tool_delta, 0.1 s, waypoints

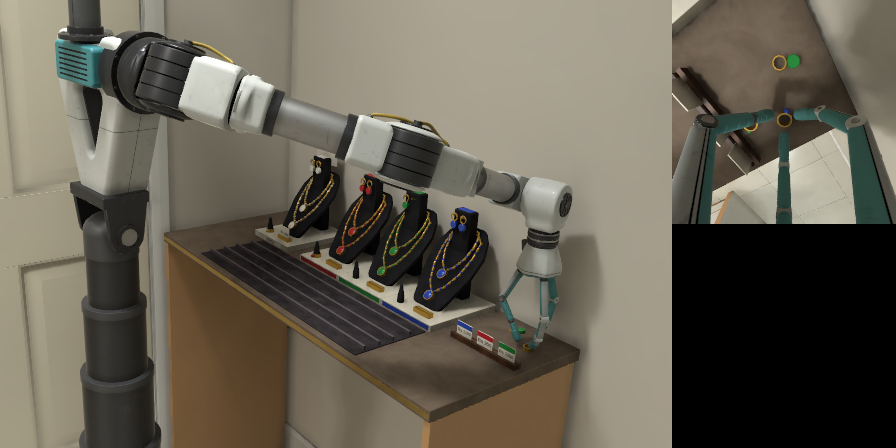R 418 700 1399, 0 100 0, 91 0 -42, 30, tips 0 -21 199, 19 11 199, -18 11 199. Base. Camera 722, 1 32 95, 100 -4 0

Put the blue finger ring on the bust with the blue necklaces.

R500501514500500500499i500500500m501500500 B500500500
